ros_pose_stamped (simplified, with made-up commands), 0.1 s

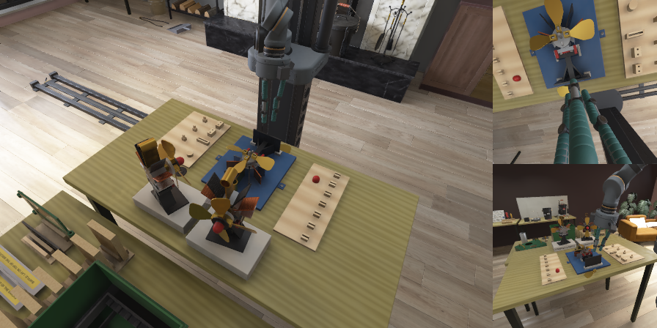R 466 186 143, 23 9 -97, 49 -87 4, 27. Base. Camera 1177 529 745, -59 -35 -73, -52 85 1
pose: {position: {x: 0.4659, y: 0.1864, z: 0.1433}, orientation: {x: -0.959, y: -0.252, z: -0.126, w: 0.013}}
gripper: {position: 0.0274}
base: {forward: 0.0000, left: 0.0000, turn_left: 0.000}

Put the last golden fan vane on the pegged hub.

pose: {position: {x: 0.4487, y: 0.1878, z: 0.1376}, orientation: {x: -0.964, y: -0.222, z: -0.139, w: 0.054}}
